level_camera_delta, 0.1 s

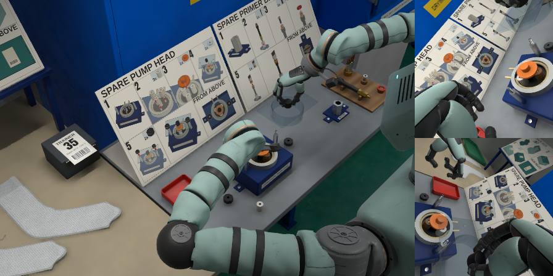R 194 968 1086, 0 100 0, -99 0 10, 14, tips 13 25 104, 20 51 105, 5 52 105. L 39 1014 911, 0 100 0, 33 0 -94, 16, tips 14 -19 91, 14 -59 91, 5 -37 63. Base. Camera 1160, -2 71 70, 100 3 0

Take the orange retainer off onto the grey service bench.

R526511531500500499486t502516495i498492497m500492496 L530499532500500500501t500500500i500500500m500500499
